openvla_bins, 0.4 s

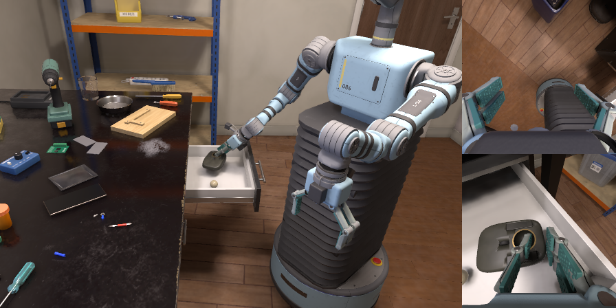R -48 -9 1570, -63 45 63, 46 -43 77, 26. L 200 169 786, -5 86 51, -66 -41 63, 120. Camera 1355, 5 -86 -51

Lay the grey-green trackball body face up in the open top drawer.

128 132 130 128 128 128 28 128 128 128 128 128 128 255
